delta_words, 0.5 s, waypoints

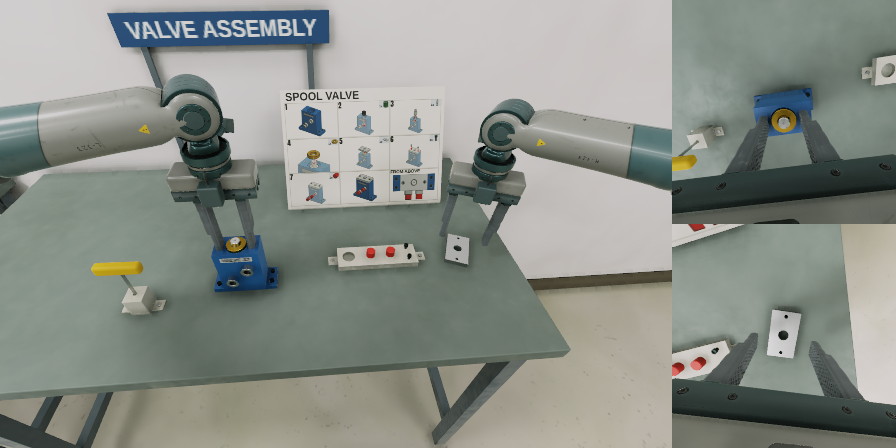R 287 500 493, 0 100 0, 95 0 -32, 80. L -192 434 410, 0 100 0, 100 0 8, 48. Camera 560, 0 69 73, 100 0 0

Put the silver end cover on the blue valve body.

R down 40 away 2 tipaway 0 L left 33 up 65 near 35 tipaway 0 close 1
